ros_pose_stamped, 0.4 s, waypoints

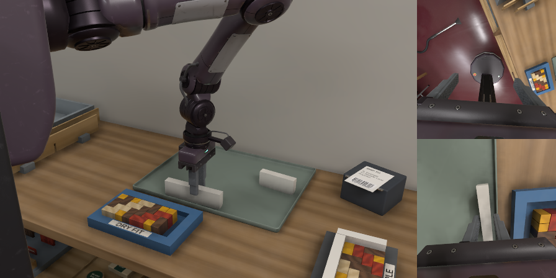R 218 -507 910, 0 0 -100, -53 85 0, 27. L 373 42 1257, 0 0 -100, 0 -100 0, 110. Base. Camera -606 -36 1470, 78 -48 -41, -52 -86 1
right_pose: {position: {x: 0.2181, y: -0.5074, z: 0.9099}, orientation: {x: 0.277, y: -0.961, z: 0.000, w: 0.001}}
right_gripper: {position: 0.0271}
left_pose: {position: {x: 0.3726, y: 0.0422, z: 1.2569}, orientation: {x: -1.000, y: 0.000, z: 0.001, w: 0.001}}
left_gripper: {position: 0.1100}
base: {forward: 0.0000, left: 0.0000, turn_left: 0.000}

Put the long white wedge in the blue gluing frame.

right_pose: {position: {x: 0.2181, y: -0.5086, z: 0.9098}, orientation: {x: 0.277, y: -0.961, z: -0.001, w: 0.001}}
right_gripper: {position: 0.0142}
left_pose: {position: {x: 0.3731, y: 0.0417, z: 1.2567}, orientation: {x: -1.000, y: 0.000, z: 0.001, w: 0.001}}
